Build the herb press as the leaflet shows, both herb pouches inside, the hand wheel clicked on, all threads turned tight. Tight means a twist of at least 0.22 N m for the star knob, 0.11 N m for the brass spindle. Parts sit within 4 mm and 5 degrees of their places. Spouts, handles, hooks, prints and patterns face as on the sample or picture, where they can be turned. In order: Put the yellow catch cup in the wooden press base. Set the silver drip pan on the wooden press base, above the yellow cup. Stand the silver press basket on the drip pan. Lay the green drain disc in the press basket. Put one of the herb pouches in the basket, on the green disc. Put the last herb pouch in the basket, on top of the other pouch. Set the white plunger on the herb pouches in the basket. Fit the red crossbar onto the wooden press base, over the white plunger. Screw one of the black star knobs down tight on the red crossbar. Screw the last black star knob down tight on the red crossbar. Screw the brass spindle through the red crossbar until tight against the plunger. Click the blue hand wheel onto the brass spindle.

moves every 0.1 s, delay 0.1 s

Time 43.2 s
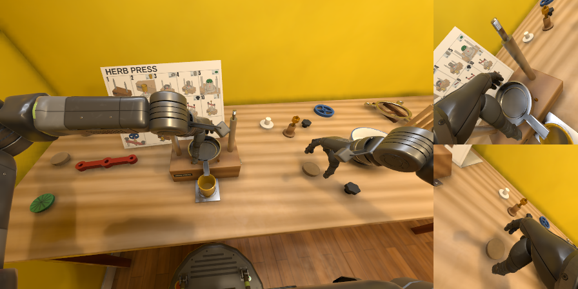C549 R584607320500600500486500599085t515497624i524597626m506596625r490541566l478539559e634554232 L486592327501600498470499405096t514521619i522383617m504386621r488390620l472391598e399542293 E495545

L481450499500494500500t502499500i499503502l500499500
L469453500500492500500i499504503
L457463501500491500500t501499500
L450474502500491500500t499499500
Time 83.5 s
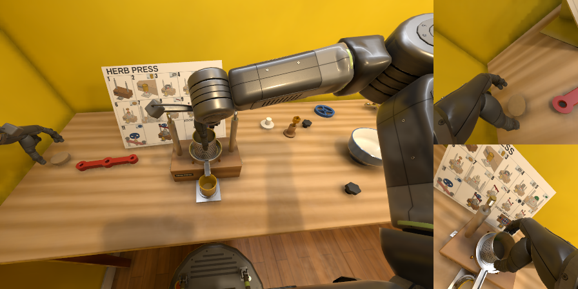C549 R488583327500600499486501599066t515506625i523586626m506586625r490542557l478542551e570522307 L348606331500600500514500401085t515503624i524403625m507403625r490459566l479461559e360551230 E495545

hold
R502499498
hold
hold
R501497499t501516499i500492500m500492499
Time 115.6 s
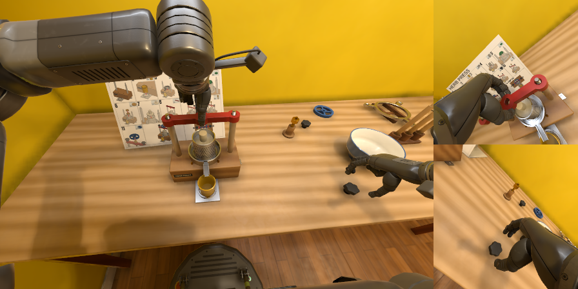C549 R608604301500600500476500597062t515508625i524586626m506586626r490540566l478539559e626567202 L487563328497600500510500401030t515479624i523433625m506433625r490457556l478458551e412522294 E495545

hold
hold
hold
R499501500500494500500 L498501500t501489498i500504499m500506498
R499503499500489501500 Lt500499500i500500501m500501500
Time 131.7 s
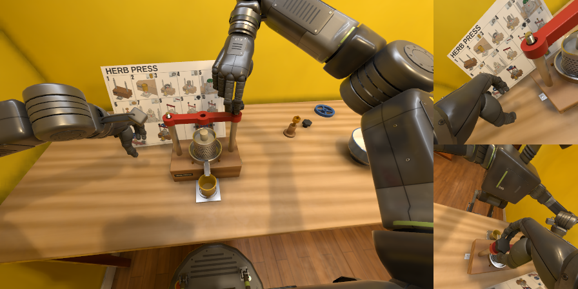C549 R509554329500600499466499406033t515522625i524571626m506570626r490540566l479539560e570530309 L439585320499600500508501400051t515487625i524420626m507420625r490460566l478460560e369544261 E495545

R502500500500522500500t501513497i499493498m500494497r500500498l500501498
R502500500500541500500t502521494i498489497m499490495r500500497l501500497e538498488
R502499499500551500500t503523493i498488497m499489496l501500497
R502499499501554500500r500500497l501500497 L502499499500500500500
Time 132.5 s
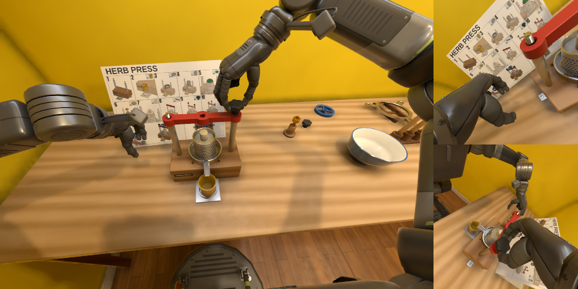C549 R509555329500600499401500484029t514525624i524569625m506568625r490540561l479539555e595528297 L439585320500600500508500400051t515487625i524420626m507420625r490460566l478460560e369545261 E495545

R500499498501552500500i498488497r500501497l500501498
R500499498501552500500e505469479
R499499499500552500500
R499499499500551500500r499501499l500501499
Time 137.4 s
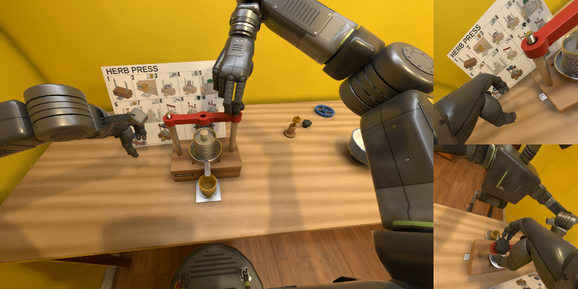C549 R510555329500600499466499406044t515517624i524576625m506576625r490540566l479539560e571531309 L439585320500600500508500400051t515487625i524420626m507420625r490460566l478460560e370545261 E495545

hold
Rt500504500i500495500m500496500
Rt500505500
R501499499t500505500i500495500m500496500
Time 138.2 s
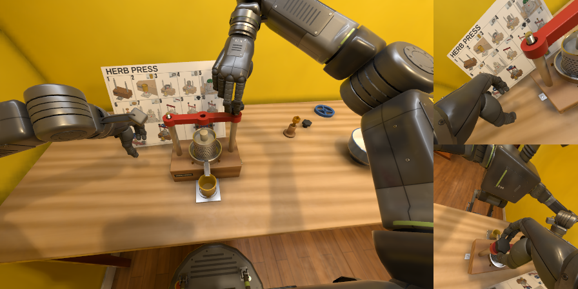C549 R509555329501600500464500407032t515523624i524570626m506570625r490540566l479539560e571531309 L439585320500600500508500400051t515487625i524420626m507420625r490460566l478460560e369545261 E495545

R501500500500541500500t501508499i499494499m500497499l500500499e538501488
R502500499500552500500t502517496i498489497m500494497r500500497l501500497
R503499498500554501500t503523493i498486496m500491496e548494478
R502499498500554501500r500500497l501501497
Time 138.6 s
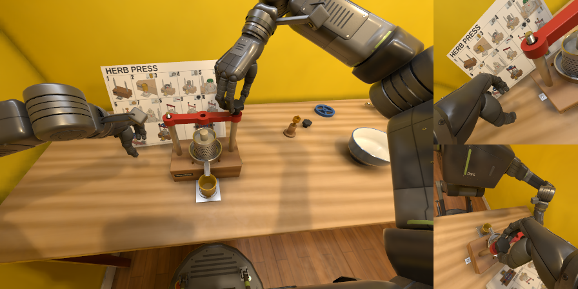C549 R509555329501600499420500440030t513524624i524569626m506568625r490540564l479539558e582531305 L439585320500600500508500400051t515487625i524420626m507420625r490460566l478460560e369544261 E495545

R501499498501554501500t504522493i498486496m500491497r500500497l501501497
R501499498501554500500t505522494e533483472
R500499498500554500500r500500497l500500498
R500499498500553501500
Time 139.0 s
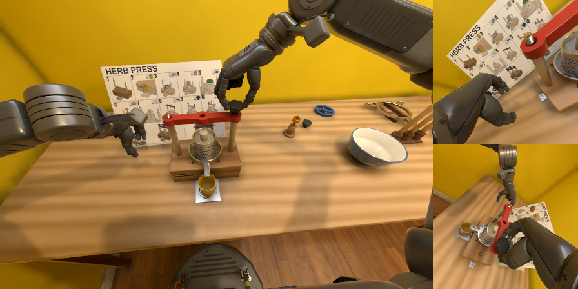C549 R509555329500600499401500512029t513524624i524569625m506568624r490540561l479540554e598526295 L438585320500600500508500400051t515487625i524420626m507420625r490460566l478460560e369545261 E495545

R500499498501552501500r500501497l500500498
R499499498501552500500e496465483
R499499498500551500500
R499499498500552500500t506523494r499501498l500501499
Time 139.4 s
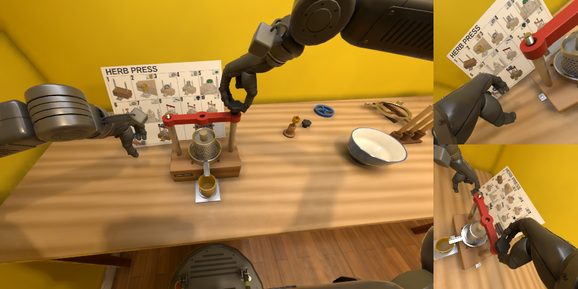C549 R509555329499600499435500576029t513524624i524569625m506568624r491541558l479540552e601515287 L438585320500600500508500400051t515487625i524420626m507420625r490460566l478460560e369545261 E495545

R499499499501554499500e463460497
R498499499501554499500
R498499499501555499500e447464500
R498499500501554499500t506524493r500502499l500501499
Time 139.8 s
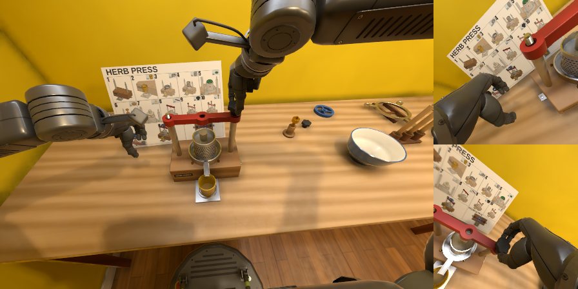C549 R510556329499600500504500600029t513524624i524569625m506567624r490542556l479541551e589500285 L438585320500600500508500400051t515487625i524420626m507420625r490460566l478460560e369545261 E495545

R498499500501554499500e443478502
R499499501500555499500
R499499501500555499500
R499499501500554499500e452498506
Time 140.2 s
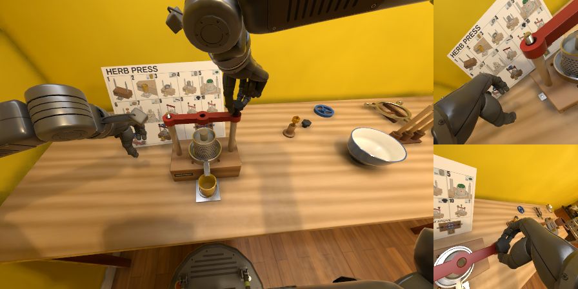C549 R510555329499600500572500570029t513524624i523569625m506567624r490543555l478542551e568491286 L439585320500600500508500400051t515487625i524420626m507420625r490460566l478460560e369545262 E495545

R499499501501553499500
R499499502501537499500t508523493
R500499502501518500500
hold
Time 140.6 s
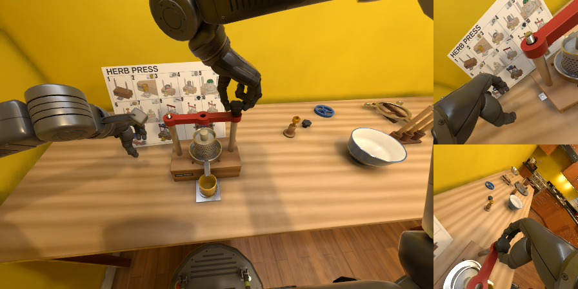C549 R510555329501600500599499516029t513525624i523569625m506568625r490543555l478542551e552492289 L439585320500600500508500400051t515487625i524420626m507420625r490460566l478460560e370545261 E495545

R501499502500500500500
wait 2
Rt506520495i499488498m500492498
Rt503508498i500495499m500497499
Rt500499500i500500499m500501500
R500499502500496500500t500499500i500501500
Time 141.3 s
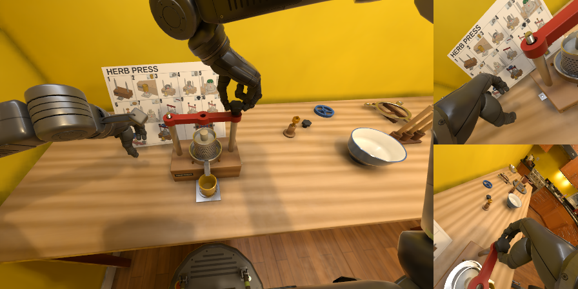C549 R510555329500600500599500515030t514524624i524570626m506568625r490543555l478542551e552492289 L439585320500600500508500400051t515487625i524420626m507420625r490460566l478460560e370545262 E495545

R500499502500478500500t500499500i500502500m500502500
R501499501500458500500t501498500i500502500m500502500e528494492
R502499500500447500500t501495500i500504500m500504500
R502499498500446500500t501494500i500504500m500506500r500499502l500499501
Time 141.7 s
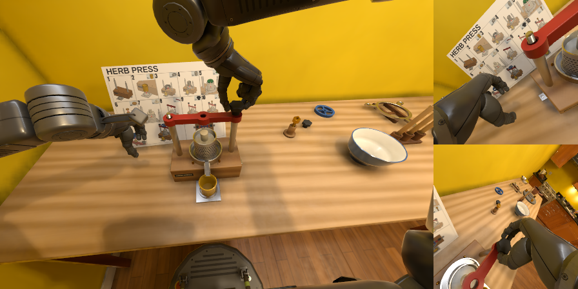C549 R510555329500600500590500543035t514522624i524572625m506571625r490543555l478542551e558491287 L439585320500600500508500400051t515487625i524420626m507420625r490460566l478460560e370545261 E495545

R501498498500445501500m500504500r500498506l501498505e551508494
R501499499500445501500t501498500r500498504l500498504
R501499499500445500500t501500500r500498507l501499506
R501499499500446500500e552528498
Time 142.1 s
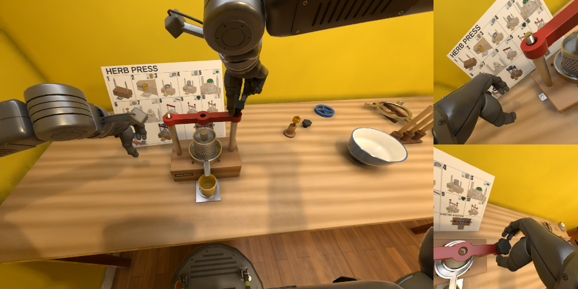C549 R509555329499600500534500594045t515516624i524576625m506576625r490541560l478540554e577494285 L439585320500600500508500400051t515487625i524420626m507420625r490460566l478460560e370545261 E495545

R501499499500447501500r500499505l501500504
R501500499500446501500r500500502
R502500500500447500500
R501500501500448500500e522546513
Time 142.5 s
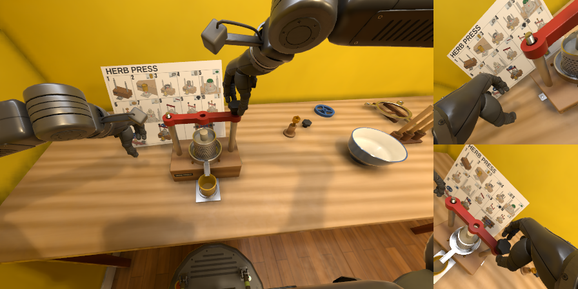C549 R509555329499600500458500591044t515517624i524576625m506576625r490540566l479539559e597508286 L439585320500600500508500400051t515487625i524420626m507420625r490460566l478460560e369545261 E495545

R500499500499448500500e511549520
R501500500499448500500
R501500500500447500500
R500500499500445501500
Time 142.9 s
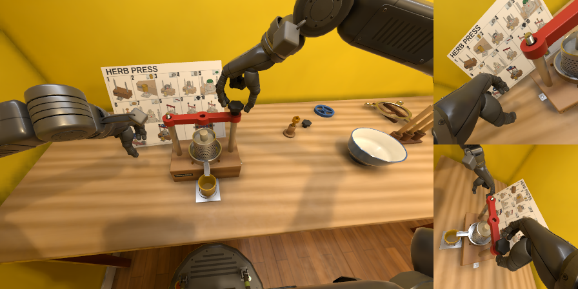C549 R509555329500600499408500540044t515517624i524576625m506576625r490540566l479539559e602525292 L438585320500600500508500400051t515487625i524420626m507420625r490460566l478460560e369545261 E495545

R499499499500445501500e472517524
R500499499500446500500
R500499499500445500500e457504524
R500499498500446500500e454498521
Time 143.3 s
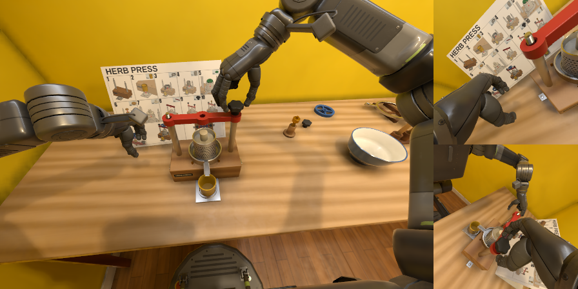C549 R509555329500600499407499464044t515517624i524576625m506576625r490540566l479539559e591533302 L438585320500600500508500400051t515487625i524420626m507420625r490460566l478460560e369545261 E495545

R500499498501452500500
R500500499501458499500
R501500499501464499500e467490507 Le500500500
R501499499500475499500e478483501
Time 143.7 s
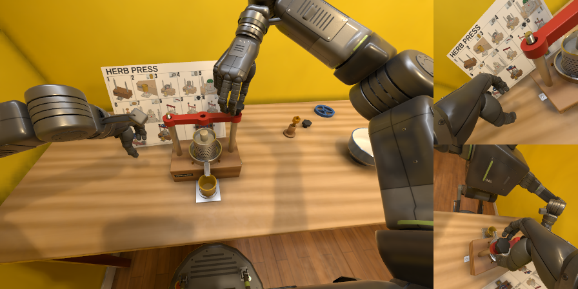C549 R509555329500600499451499413044t515517624i524576625m506576625r490540566l479539559e574533309 L439585320500600500508500400051t515487625i524420626m507420625r490460566l478460560e370545261 E495545

R502498499500489500500 Le501496500
R502499499
R502499499501500500500
R501500499
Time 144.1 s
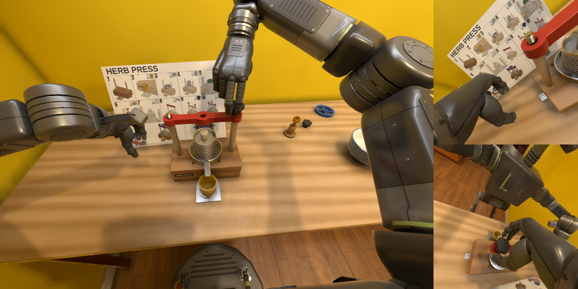C549 R510555329500600499472499404044t515517624i524576625m506576625r490540566l479539559e569529309 L439585320500600500508500400051t515487625i524420626m507420625r490460566l478460560e370543261 E495545

Rt500501500i500499500
Rt500505500i500495500m501496500
hold
R501499499500501500500t500504500i500495500m500496500
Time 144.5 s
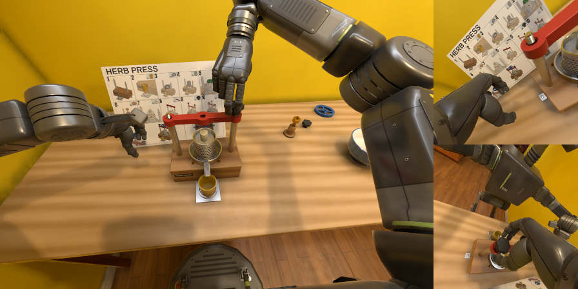C549 R509555329501600500472500404042t515518624i524574625m506575625r490540566l479539559e569529309 L439585320500600500508500400051t515487625i524420626m507420625r490460566l478460560e369544261 E495545

Rt500504500i500495500m500496500
Ri500499500m500496500
R502499499500501500500t500503500m500496500
R502500499500516500500t500501500i499497499m500499500
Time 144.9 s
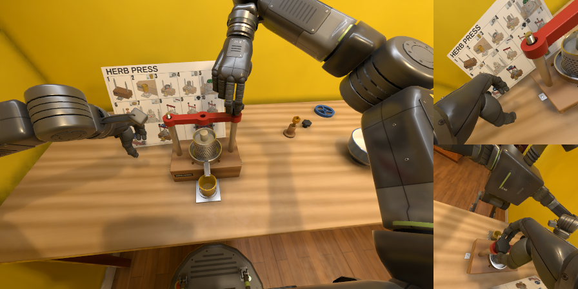C549 R509555329501600499471500404033t515523624i524571626m506570625r490540566l479539559e569529309 L439585320500600500508500400051t515487625i524420626m507420625r490460566l478460560e369544261 E495545

R501500499500537500500t501509498i499492498m500496498r500500499l500500499e533500491
R502499499500551500500t502517496i499489498m500493498r500500497l500500497
R502499499500554501500t503522494i498487497m499491497e549495479
R502499499500554501500r500500497l501500497
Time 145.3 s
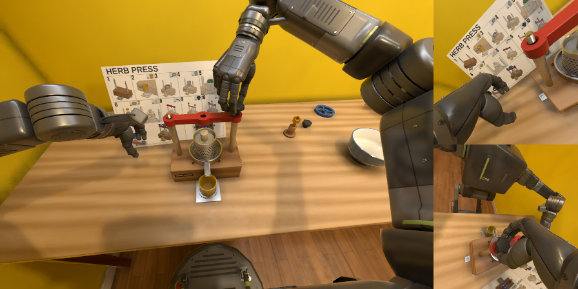C549 R509555329501600499433500425030t514524624i524570625m506569625r490540565l479539558e580529306 L439585320500600500508500400051t515487625i524420626m507420625r490460566l478460560e370544261 E495545

R501499499501554500500t504523494i498487497m500490497r500500497l501501498
R501499499501554500500t504522494l501501498e535485472
R501499499501556501500m500491497r500500497l500500498
R501499498500554501500l500500498e520473471
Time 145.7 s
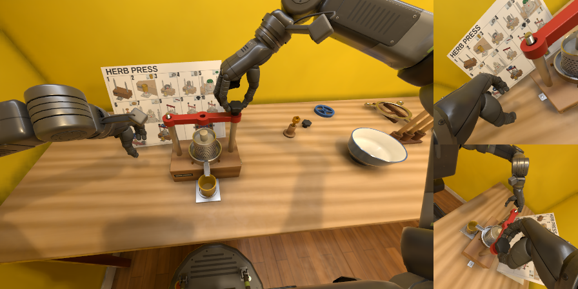C549 R509555329501600499400501492029t514524624i524569625m506568625r490540561l479540555e597525296 L438585320500600500508500400051t515487625i524420626m507420625r490460566l478460560e369544261 E495545

R500499498500552501500r500501497l500500498
R500500498501549500500e497461477
R499500498501550499500t505523494l500501498
R499499499500551499500r500501499
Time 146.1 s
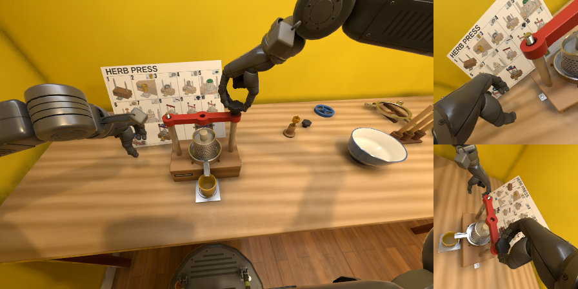C549 R509555329499600499421500561029t513524624i524569626m506568625r490541558l479540553e602513285 L438585320500600500508500400051t515487625i524420626m507420625r490460566l478460560e369544261 E495545

R499500499500552500500e466459489
R499500499501554499500
R499499499501555499500t507523493r499501499l500501500e446460493
R499500500501555499500
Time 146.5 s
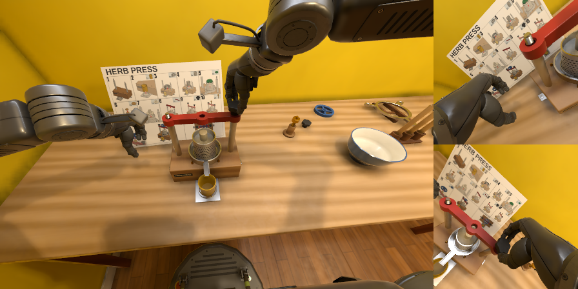C549 R509555329498600499483500599029t513524624i524569626m506568625r490542557l478541551e589496280 L438585320500600500508500400051t515487625i524420626m507420625r490460566l478460560e369544261 E495545

R499500500500555499500
R499499500500555499500
R499499501500556499500e449501515
R499499501500555499500
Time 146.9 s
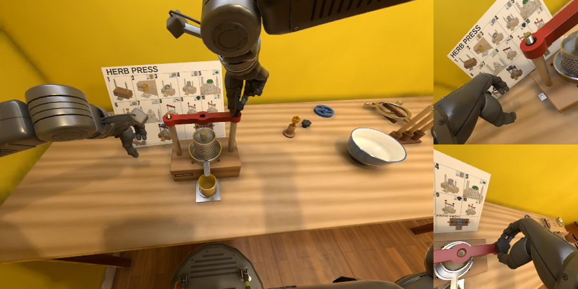C549 R510556329499600500557500582029t514524624i524569626m506567625r490542556l478542551e567486280 L439585320500600500508500400051t515487625i524420626m507420625r490460566l478460560e369544261 E495545

R499500501500554499500
R499499501500547499500
R500499501500527499500
hold
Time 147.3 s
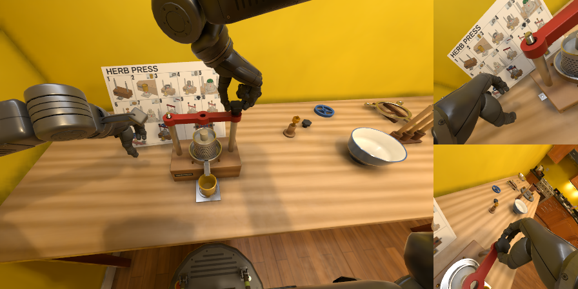C549 R510555329500600501597500523029t514524624i524569626m506568625r490542556l478542551e551489286 L439585320500600500508500400051t515487625i524420626m507420625r490460566l478460560e370544261 E495545

hold
Rt506519495i498488497m500492497r500501499
Rt502508499i499495499m500497499
R500499502t500499500i500501500m500501500r500499500
R500499502500495500500i500501500r500499500
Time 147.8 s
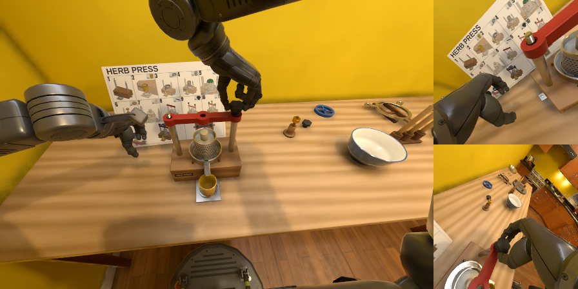C549 R510555329501600501599499515030t514523624i524569626m506568625r490543556l478542551e550490286 L439585320500600500508500400051t515487625i524420626m507420625r490460566l478460560e370544261 E495545

R500500501500478500500t501499500i500502500m500502500
R501500500499459500500t501498500i500502500m500502500
R501499499499448500500t501496500i500505500m500504500r500500501e540496492
R502498499500445500500t500494500i500506500m501506500r500500503l500500503
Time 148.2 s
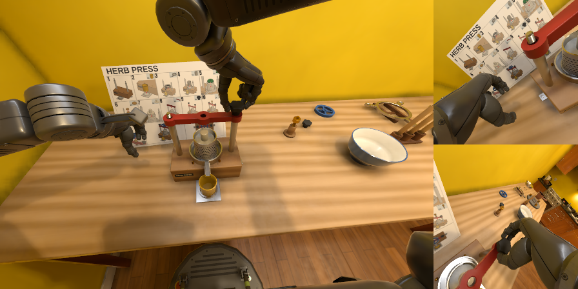C549 R510556329500600500586500551036t514521624i524572626m506572625r490542556l478542551e556489285 L439585320500600500508500400051t515487625i524420626m507420625r490460566l478460560e370544261 E495545

R502498499500445501500t501496500i500504500m501505500r500499503l501498505e551506494
R501499499500446501500m500502500r500499507l501498506
R501500499500446500500t501500500
R501500499500446500500l500500502e553529500
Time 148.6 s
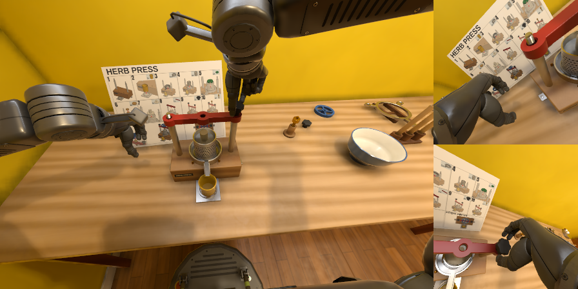C549 R509555329499600500526500597045t515517624i524577626m506577625r490541562l479540557e576491283 L439585320500600500508500400051t515487625i524420626m507420625r490460566l478460560e369544261 E495545

R501499499500446500500r500500502l500500502
R501499499500447501500r500500502
R501500500500448501500
R501500500500448500500l500499501e525548515
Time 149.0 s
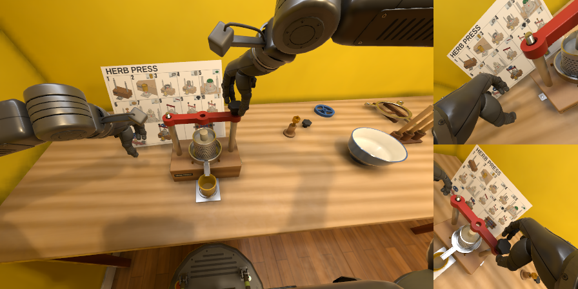C549 R509555329499600500452500588045t515517624i524577626m506576625r490541565l478540559e596505284 L439585320500600500508500400051t515487625i524420626m507420625r490460566l478460560e369544261 E495545

R501499500500447500500e512557525
R501499500499446500500
R501500500499446500500
R500499499500446500500
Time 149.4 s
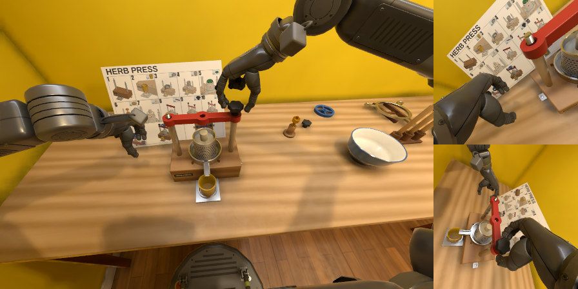C549 R509555329500600499405500532045t515517624i524577626m506576625r490541566l478539560e602525292 L438585320500600500508500400051t515487625i524420626m507420625r490460566l478460560e369544261 E495545

R500500499500445501500
R499499499500447501500
R499499499500464500500
R500499499501485500500
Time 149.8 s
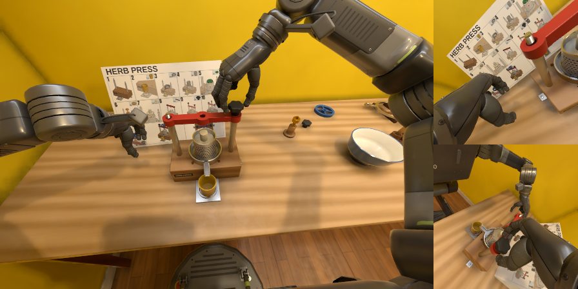C549 R509555329499600498409499459045t515517624i524577626m506576625r490541566l478539560e592534302 L439585320500600500508500400051t515487625i524420626m507420625r490460566l478460560e369544261 E495545

hold
hold
hold
hold
